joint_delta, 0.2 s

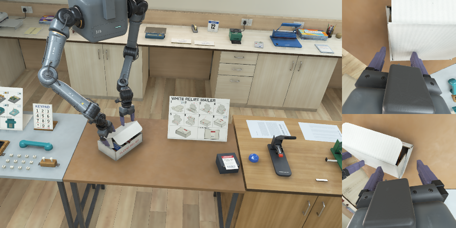R joints 35 41 -73 75 -54 -9 72, 380 -216 184, -9 34 -93, 56 -76 -33, 94. L joints -12 -3 -43 79 27 -63 18, 263 -12 137, 10 -5 -99, 4 -100 5, 70. Torso joints 779. Base. Camera 1693 -891 1442, -60 53 -59, 64 77 4

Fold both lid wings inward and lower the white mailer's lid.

R554424526408426500629500 L538485439457617457540499 B500500500
